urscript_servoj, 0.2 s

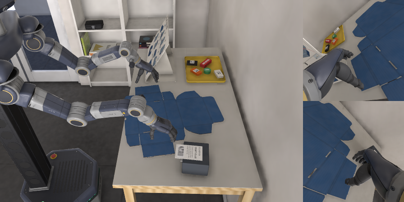R joints -1 56 24 54 -9 -76 -21, 683 -280 871, -7 0 -100, 100 3 -7, 73, tips 15 3 125, 21 91 126, 4 91 125, -12 91 122, -28 93 107. L joints 10 48 -24 69 10 -80 15, 650 162 872, -6 0 -100, -100 -2 6, 96, tips 15 12 123, 21 -106 124, 4 -106 125, -13 -107 122, -28 -104 102. Torso joints 549. Base. Camera 600 -1073 1768, 4 76 -65, 99 -10 -5
servoj([-0.0185, 0.9720, 0.4235, 0.9480, -0.1585, -1.3190, -0.3645]) # right
rq_move(62) # right
set_thumb([0.015, 0.003, 0.125]) # right
set_index([0.021, 0.091, 0.126]) # right
set_middle([0.004, 0.091, 0.125]) # right
set_ring([-0.012, 0.091, 0.122]) # right
set_little([-0.028, 0.093, 0.107]) # right
servoj([0.1666, 0.8327, -0.4260, 1.2013, 0.1809, -1.3946, 0.2653]) # left
rq_move(0) # left
set_thumb([0.015, 0.012, 0.123]) # left
set_index([0.021, -0.106, 0.124]) # left
set_middle([0.004, -0.106, 0.125]) # left
set_ring([-0.013, -0.107, 0.122]) # left
set_little([-0.028, -0.104, 0.102]) # left
set_torso([0.549])
set_base([0.000, 0.000, 0.0000])

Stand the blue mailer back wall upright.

servoj([0.0108, 1.0036, 0.4167, 0.7895, -0.1633, -1.1974, -0.3578]) # right
set_thumb([0.015, 0.004, 0.125]) # right
set_middle([0.004, 0.090, 0.125]) # right
set_ring([-0.012, 0.092, 0.122]) # right
set_little([-0.028, 0.092, 0.108]) # right
servoj([0.1317, 0.8636, -0.4232, 1.0421, 0.1704, -1.2831, 0.2800]) # left
set_base([0.000, 0.000, 0.0001])
